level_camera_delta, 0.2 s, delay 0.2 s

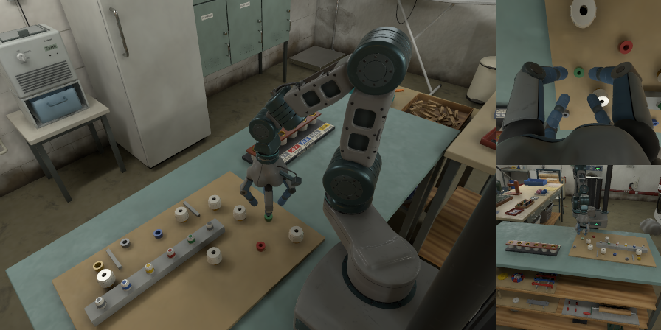R 27 685 664, 0 100 0, -100 0 0, 57, tips 0 -38 157, 37 0 157, 0 38 157, -37 0 157. Base. Camera 771, -3 64 77, 100 4 0

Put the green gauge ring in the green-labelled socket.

R500519497499500500501t500500499i500500500m500500500r500500500 B500500500
